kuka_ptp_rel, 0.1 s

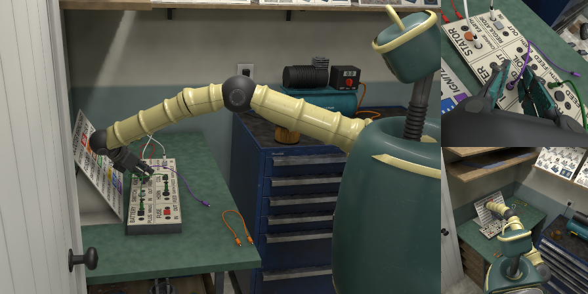R joints 112 -14 11 50 -39 -93 135, 913 -95 82, -22 -67 -71, -95 31 1, 26. Torso joints 593. Base. Camera 32 1132 813, 39 -84 -38, -90 -44 4

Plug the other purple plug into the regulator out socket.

PTP_REL {A1 0.11, A2 -0.26, A3 0.02, A4 -0.58, A5 0.18, A6 -0.60, A7 -0.25}
